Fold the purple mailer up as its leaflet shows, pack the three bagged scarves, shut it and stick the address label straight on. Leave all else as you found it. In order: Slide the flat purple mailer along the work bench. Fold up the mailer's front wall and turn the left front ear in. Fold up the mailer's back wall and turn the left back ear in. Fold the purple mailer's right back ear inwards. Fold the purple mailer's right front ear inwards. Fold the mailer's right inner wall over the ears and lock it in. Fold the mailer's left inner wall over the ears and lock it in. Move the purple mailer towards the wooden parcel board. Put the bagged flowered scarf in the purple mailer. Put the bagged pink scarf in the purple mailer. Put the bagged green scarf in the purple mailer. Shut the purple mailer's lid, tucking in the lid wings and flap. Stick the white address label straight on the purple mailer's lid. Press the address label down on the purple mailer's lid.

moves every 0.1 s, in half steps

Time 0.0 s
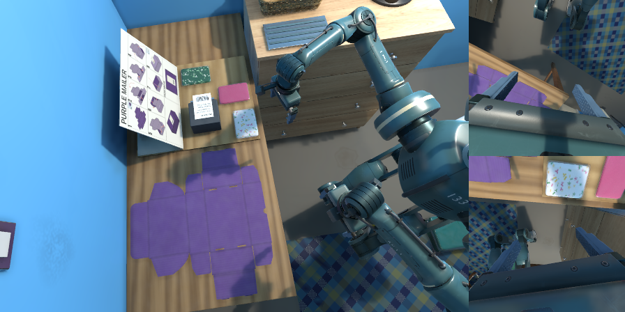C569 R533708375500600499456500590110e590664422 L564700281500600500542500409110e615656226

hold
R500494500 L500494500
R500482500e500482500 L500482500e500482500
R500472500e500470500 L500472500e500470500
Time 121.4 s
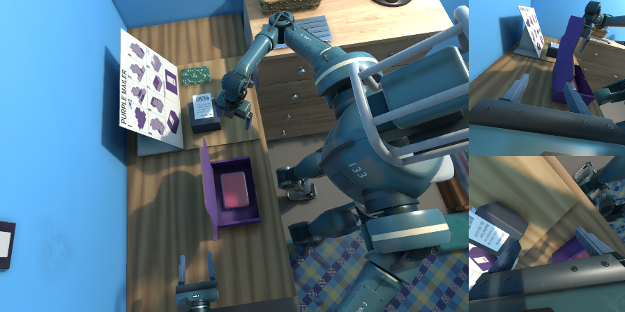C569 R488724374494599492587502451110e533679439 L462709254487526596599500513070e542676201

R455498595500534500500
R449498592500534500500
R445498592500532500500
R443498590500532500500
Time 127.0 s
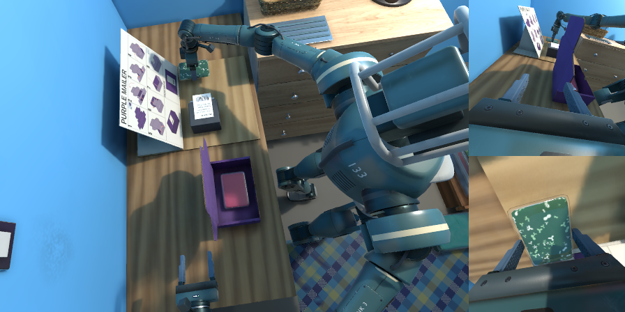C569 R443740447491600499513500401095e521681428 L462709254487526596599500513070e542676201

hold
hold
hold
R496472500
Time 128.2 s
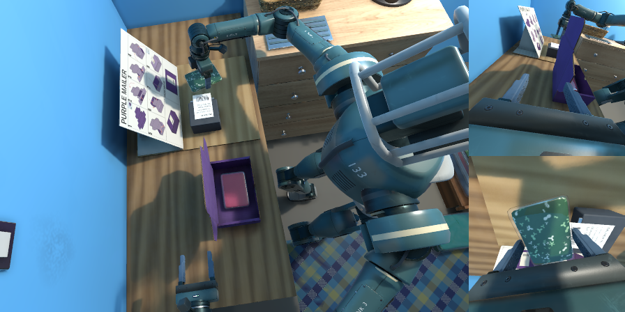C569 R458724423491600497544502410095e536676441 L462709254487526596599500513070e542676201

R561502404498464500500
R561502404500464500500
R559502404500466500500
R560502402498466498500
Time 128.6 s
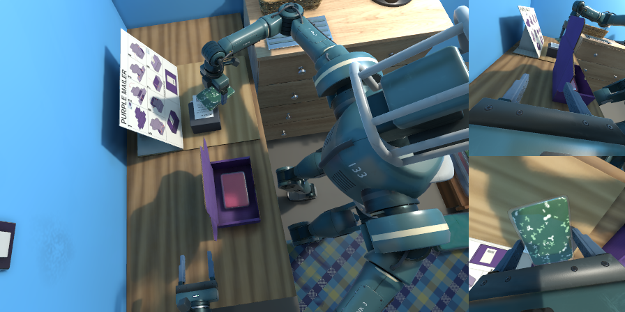C569 R473724400491600495568502426095e541675443 L462709254487526596599500513070e542676201

R561502404498464498500
R561502404498464500500
R558502402500464500500e479512488
R554500400500464500500e464516477
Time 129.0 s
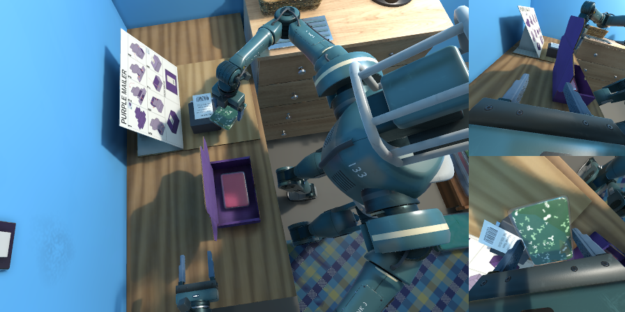C569 R485724379493600493585502447095e538677442 L462709254487526596599500513070e542676201

R546498397500466500500e452524468
R538500397500466500500
R532500394500466500500
R524500392500466500500
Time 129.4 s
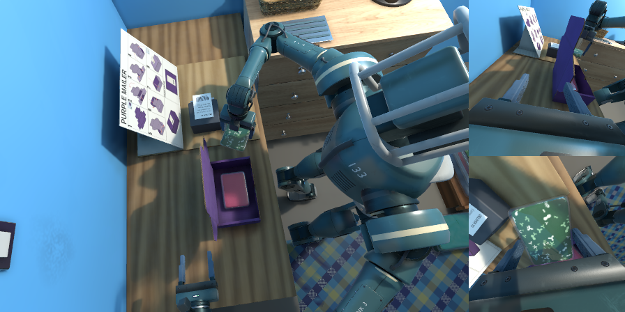C569 R493724357494600492595503470095e526683432 L462709254487526596599500513070e542676201

R514502389500466500500
R505504388498468500500
R498504390498470500500
R490504389500470500500
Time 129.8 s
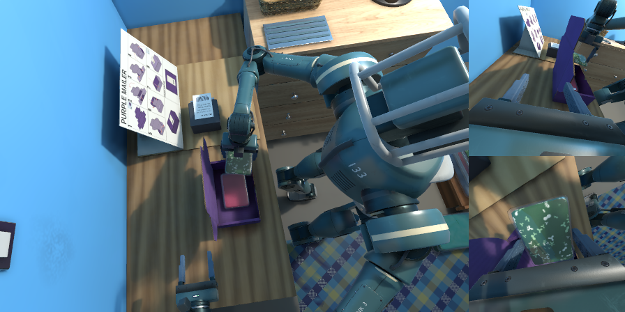C569 R494725333496600491600503493095e511689413 L462709254487526596599500513070e542676201

R484506390500470502500
R482520400500472502500
R480538416500478500500
R482558450500486500500
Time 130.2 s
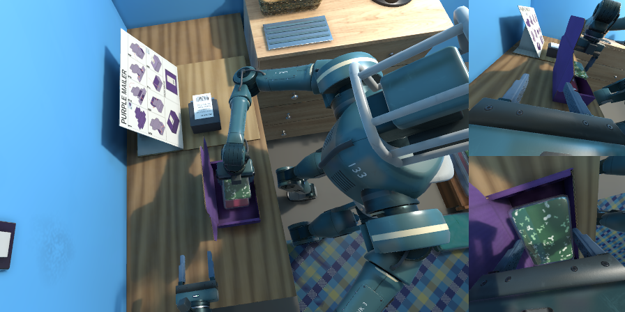C569 R490731313498600491599503512095e503691392 L462709254487526596599500513070e542676201

R485572481
R490564497
R494546500
R498536500
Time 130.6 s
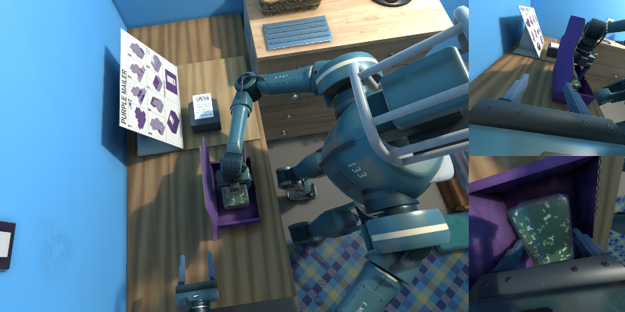C569 R489743312498600491599503513095e505696390 L462709254487526596599500513070e542676201

R500532502500500502508
R500520502
hold
hold
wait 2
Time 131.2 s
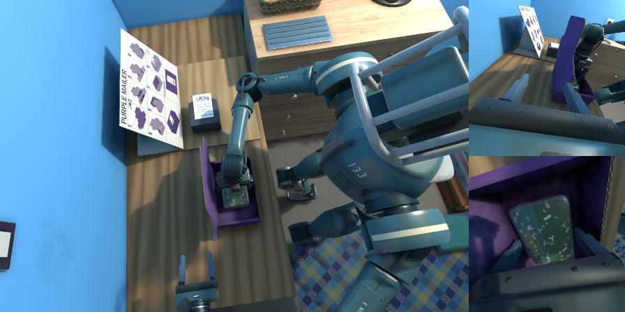C569 R488746312497600491599504513103e506698391 L462709254487526596599500513070e542676201

R500494500
R500472500
R502446500
R506422500
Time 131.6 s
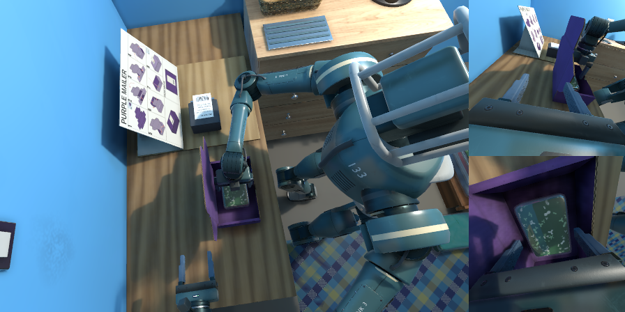C569 R489738312497600491599504513103e504695391 L462709254487526596599500513070e542676201

R512412507
R516422529500500498500
R518438558
R514452581498500500500e516468579
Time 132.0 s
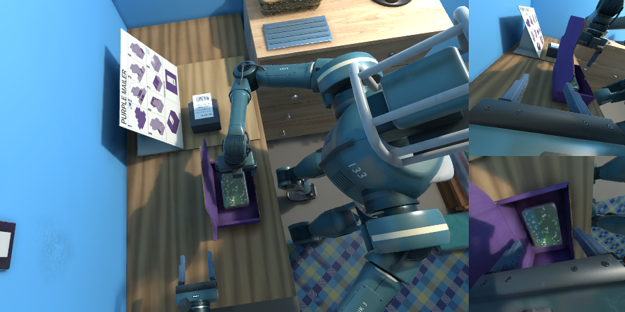C569 R492723321497600491599504513103e503688396 L462709254487526596599500513070e542676201

R509464591496500500497e527460596
R501466592488498499500e544466608
R495464586480496500497
R490464575472496502500
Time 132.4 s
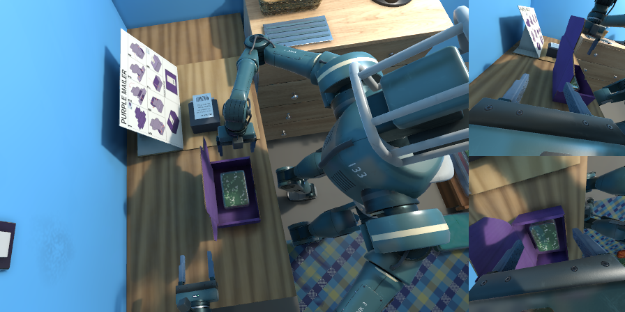C569 R492716338497598482599506514098e512682418 L462709254487526596599500513070e542676201

R485464563468494502497
R482464555466494501500
R480464551466494501497
R475464544464496499500
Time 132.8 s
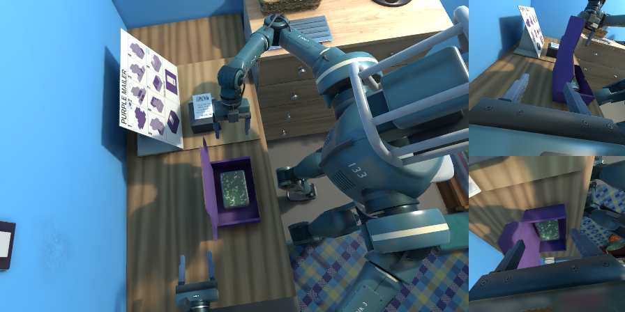C569 R488707351497589455598511517092e528678435 L462709254487526596599500513070e542676201

R465464533464496497497
R452464518467498491500
R440464503467500487497
R429466487467500485500
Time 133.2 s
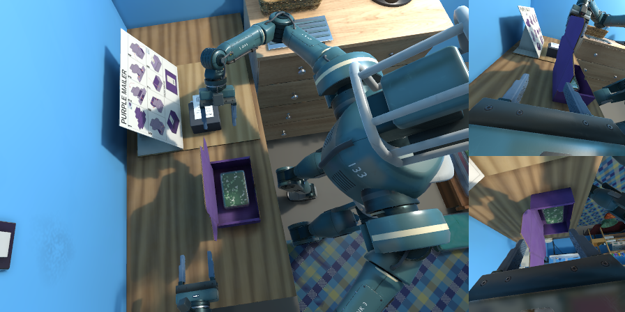C569 R479700355502577436598510515086e532678438 L462709254487526596599500513070e542676201

R424468476471502484500
R432470475475502484500
R447478480481502487500
R471488488
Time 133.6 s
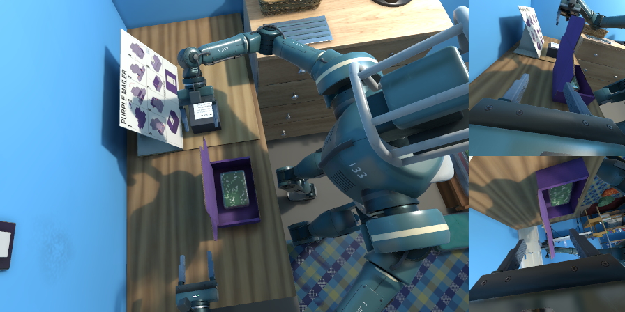C569 R464693350510562422599500513086e522682429 L462709254487526596599500513070e542676201

R490496495
R498500500500500500500
hold
hold
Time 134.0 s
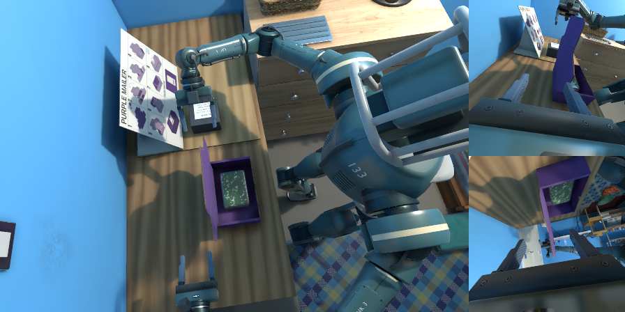C569 R464693350510561422599500513086e520682427 L462709254487526596599500513070e542676201

R504516478500500500460 L499504518
R507532456500500500460 L497510536
R508542442500500500460 L496514548
R509544438500500502460 L496514548e487502509
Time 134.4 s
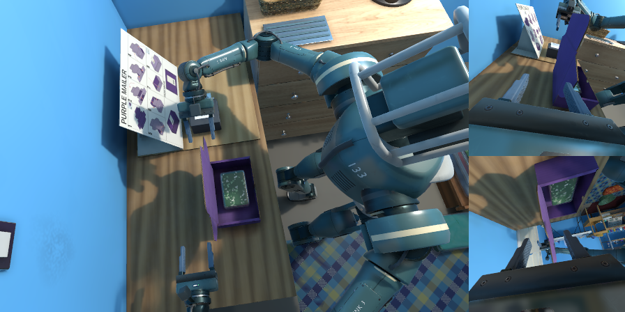C569 R465700340510561422599500513060e519685425 L461711262487526596599500513070e541678202

R509544440500500502460 L498512546500502500500
R506540448500500500460 L497510540
R505532456 L498506526
R505528464 L499502508
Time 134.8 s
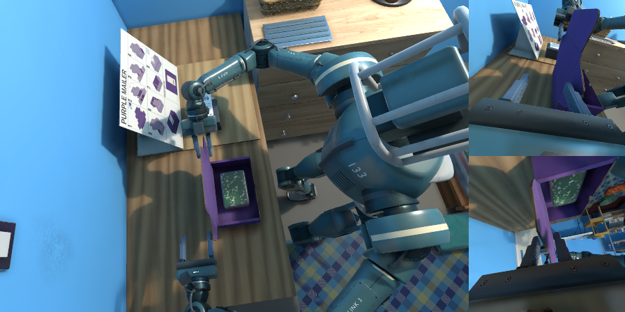C569 R466707330510561422599500514029e517690420 L461713269488526596599500512070e538678204

R504516478
hold
hold
R500500502500500500484
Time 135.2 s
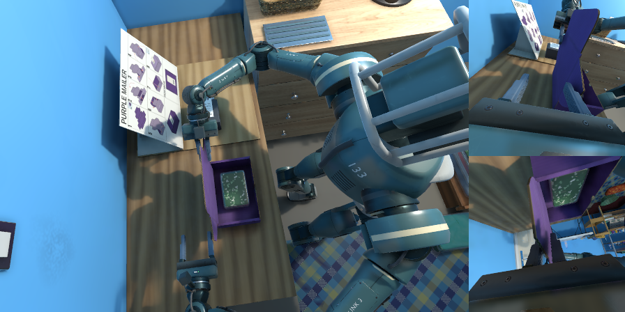C569 R467709328510561422599501513015e517691419 L461713269488526596599500512070e539678204

hold
R500500500
hold
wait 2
L504500500
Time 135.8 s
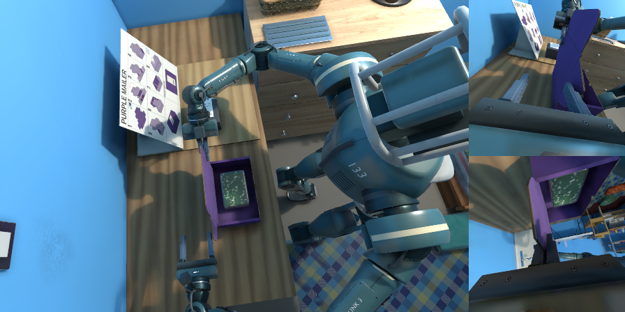C569 R467709328511561422599500514003e517691419 L461713269488526596599500512070e539678204

L520500504
L540500507
L549500514
L550500526
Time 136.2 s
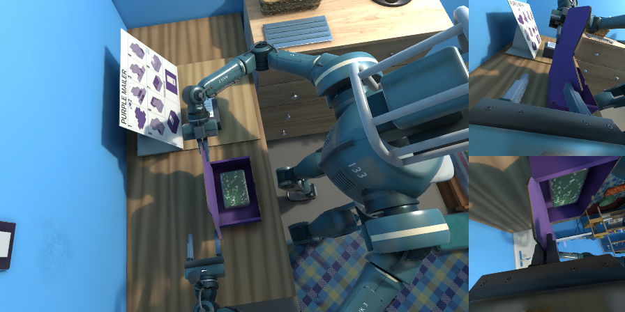C569 R467709328511561422599501515003e516691419 L466713270488526596599500513070e544678199

L545500542
L534500553
L518500560e492498505
L503500562500500500460e479500514
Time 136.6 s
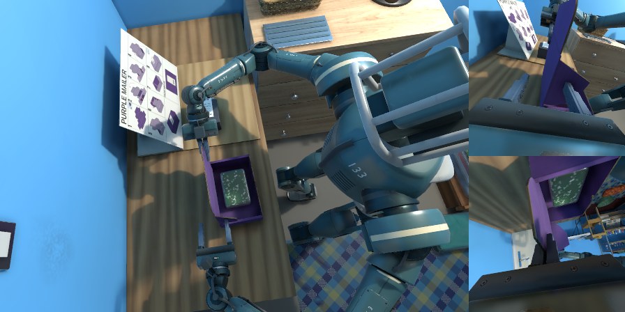C569 R467709328513561422599500516003e516691419 L474713279488526596599500513069e547677197

L493500560500500500460e472502520
L490500551500500500460e474506520
L491500539500500500460e479502516
L496500528500500500460
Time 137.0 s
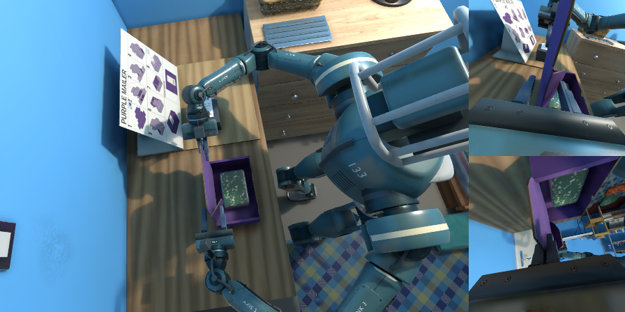C569 R466709328510561422599500514003e517691419 L473713290488526596599500512041e542678201

L498500520500500500460
R502500498500500500518 L499500518
hold
hold
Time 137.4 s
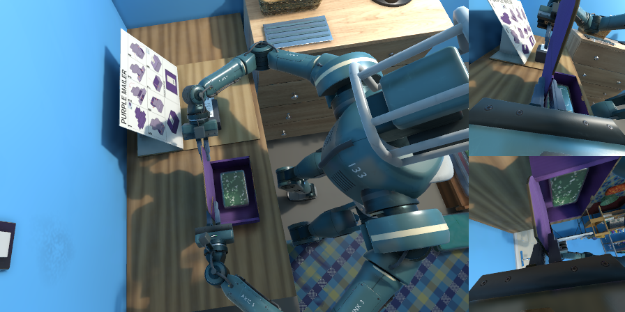C569 R467709328510561422599500513012e517691419 L473713293488526596599500512010e541678202

hold
R498498504 L500500500
R496482522
R493464546
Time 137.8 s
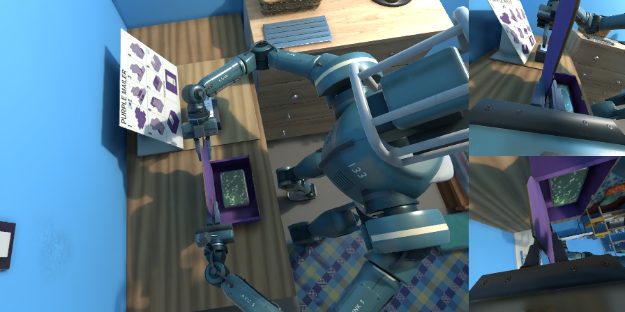C569 R466708329510561422599500513021e517690420 L473713293488526596599500512009e541678202

R491448566e514464533
R486446573500500500479e514466531
R468474552496500500500
R454512523490500499500
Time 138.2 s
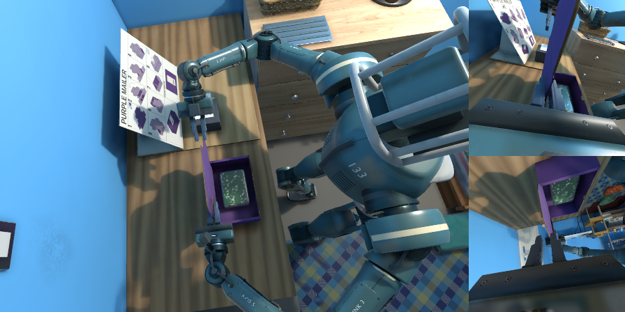C569 R462699343510561421599501513012e519685425 L473713293488526596599500512009e541678202

R472552502484500497500
R502576498480500496500
R532560500486500497500
R550528504494502500500
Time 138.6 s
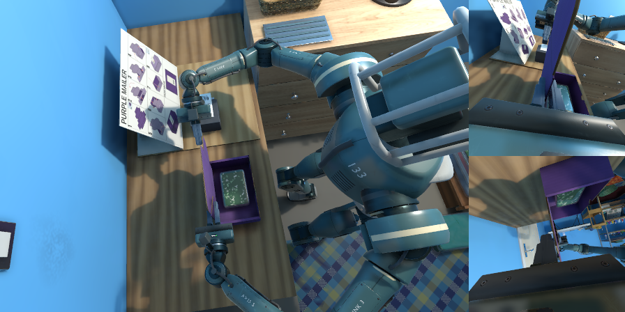C569 R461711343512551415599500513000e522692424 L473713293488526596599500512009e541678202

R558508496498506500500
R559504486500510500500
R550504472500518500500
R541504461500524498500
